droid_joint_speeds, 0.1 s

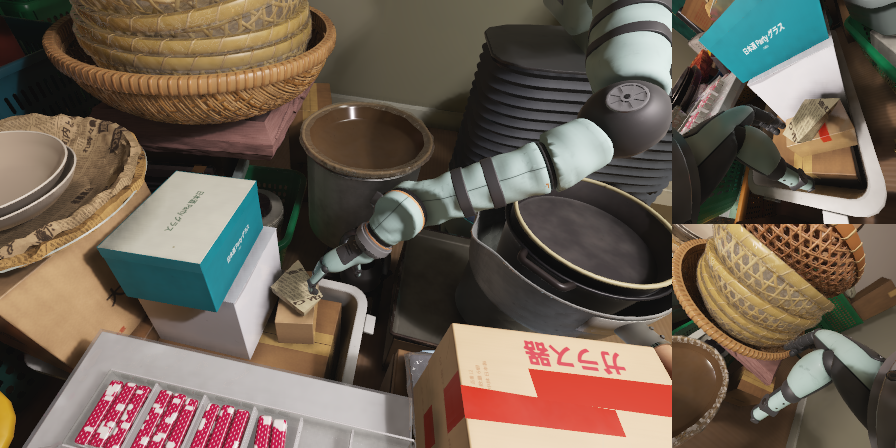R joints 150 45 -84 112 -129 107 -115, 531 31 857, 0 0 -100, 100 0 0, 81, tips 13 -10 103, 18 89 104, 3 90 105. L joints 17 66 -13 74 48 -30 60, 509 584 386, 3 -8 -100, -84 -54 1, 75, tips 13 5 105, 18 -84 106, 3 -83 106. Torso joints 9. Camera 462 956 921, 10 -69 -72, -98 -19 5

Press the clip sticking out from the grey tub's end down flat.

[0.00, 0.00, 0.00, 0.00, 0.00, 0.00, 0.00, 0.00, 0.000, 0.000, 0.000, 0.000, 0.000, 0.000, 0.000, 0.000, 0.000, -0.18, 0.05, -0.07, 0.26, -0.33, -0.19, -0.10, 0.06, 0.000, 0.000, 0.000, 0.000, 0.000, 0.000, 0.000, 0.000, 0.000, 0.000]
